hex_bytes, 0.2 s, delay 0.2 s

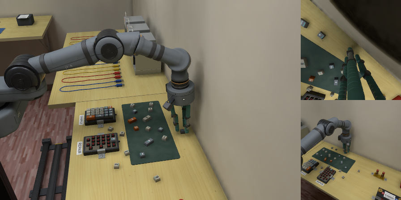R 125 661 822, 11 99 1, 99 -11 9, 30. Base. Camera 687, 0 54 84, 100 1 0

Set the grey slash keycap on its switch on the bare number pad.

8077F8811800800800DBF800800800
